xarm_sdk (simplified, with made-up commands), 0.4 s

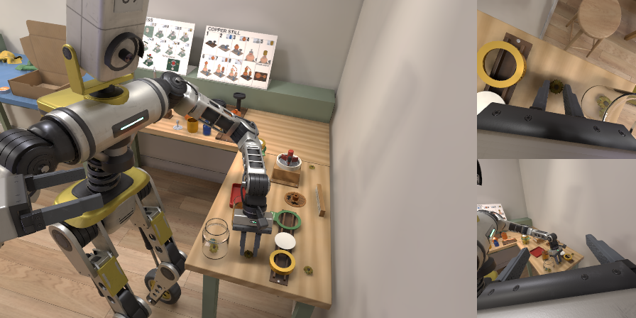R 258 -247 415, 44 89 -7, 88 -42 23, 110. L 441 72 27, 14 -31 -94, -91 -41 0, 27. Base. Camera 616 -461 735, -34 75 -57, 88 46 9
right.set_servo_cartesian([258.1, -247.0, 415.0, 106.9, -76.1, 137.1])
right.set_gripper_position(850)
left.set_servo_cartesian([441.1, 71.9, 27.2, 179.8, -20.1, -65.8])
left.set_gripper_position(211)
base.move(0.0, 0.0, 0.0)

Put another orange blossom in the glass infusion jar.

right.set_servo_cartesian([258.0, -247.0, 415.0, 106.8, -76.1, 137.2])
left.set_servo_cartesian([430.0, 68.9, 96.7, 179.4, -18.3, -52.6])
left.set_gripper_position(199)
base.move(-0.2, 0.0, 0.0)
